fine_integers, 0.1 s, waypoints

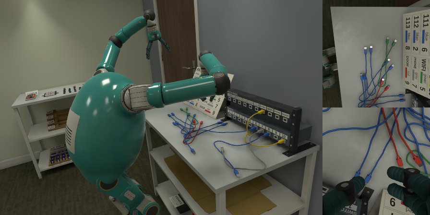R 505 -176 990, 1 1 -100, -31 95 1, 26, tips 0 -22 146, 12 21 147, -12 21 146. L 457 206 1235, 18 5 -98, 95 -27 15, 126, tips 0 75 145, 12 -74 147, -12 -74 147. Base. Camera -347 -1053 1413, 49 80 -35, 82 -56 -11
50541,-17579,98991,-4846,30885,195,2633,0,-2235,14556,1151,2107,14662,-1152,2110,14648,45707,20612,123456,24444,18520,2660,12610,0,7514,14544,1151,-7403,14656,-1152,-7404,14655,0,0,0

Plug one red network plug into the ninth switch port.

52123,-11192,91282,-8432,30082,392,2688,0,-2242,14548,1151,2121,14651,-1151,2196,14677,45617,20568,123445,24543,18348,2630,12610,0,7514,14544,1152,-7403,14656,-1152,-7404,14656,38,-4,0
